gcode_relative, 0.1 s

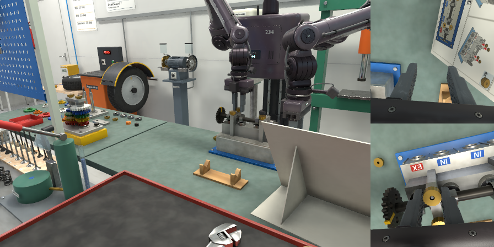R 334 -5 1044, 0 0 -100, 13 99 0, 24. L 523 279 1039, 0 0 -100, 100 0 0, 42. Base. Camera 1321 495 1360, -74 -59 -32, -61 79 -5

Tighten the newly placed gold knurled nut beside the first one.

T1 G91 G1 X0.0 Y0.0 Z0.0 A0.0 B0.0 C-11.0 S0.0
